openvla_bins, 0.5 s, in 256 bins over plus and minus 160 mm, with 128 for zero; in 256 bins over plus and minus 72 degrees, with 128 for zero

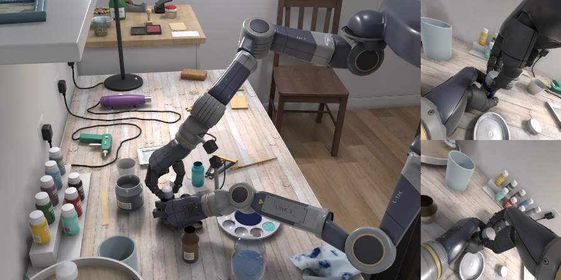R -112 129 1076, -2 85 52, -94 16 -29, 24, tips 15 26 124, 24 65 125, 6 65 126, -10 43 56, -22 42 51. L -124 174 1120, -54 9 84, 80 -25 54, 15, tips 15 -29 125, 24 -58 126, 6 -60 125, -10 -40 66, -22 -40 59. Camera 768, 2 -85 -53

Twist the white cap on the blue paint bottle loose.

128 128 128 128 128 128 22 128 127 128 128 128 128 128 129 129 128 128 128 128 128 128 128 128 128 128 128 128 0 132 96 107 125 146 118 127 145 117 128 127 123 129 127 125
